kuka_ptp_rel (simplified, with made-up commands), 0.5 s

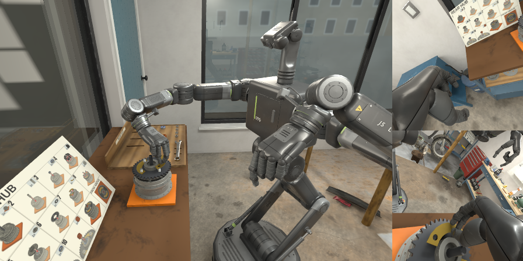R joints 92 16 -90 50 136 -86 -92, 527 -28 158, -2 17 -99, -55 82 15, 0, tips 14 38 124, 24 56 126, 6 51 124, -10 43 56, -22 42 51. L joints 78 85 -41 126 87 -91 39, 361 359 301, 0 -1 -100, -100 1 0, 33, tips 15 -14 124, 15 -80 125, 6 -43 74, -10 -40 66, -21 -39 60. Torso joints 315. Base. Camera 672 671 617, -35 -83 -43, -92 39 0

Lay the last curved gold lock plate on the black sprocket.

R: PTP_REL {A1 -0.61, A2 -0.12, A3 -0.01, A4 -0.25, A5 -0.53, A6 0.29, A7 -0.45}
R: GRIP(0.3)
L: GRIP(32.7)
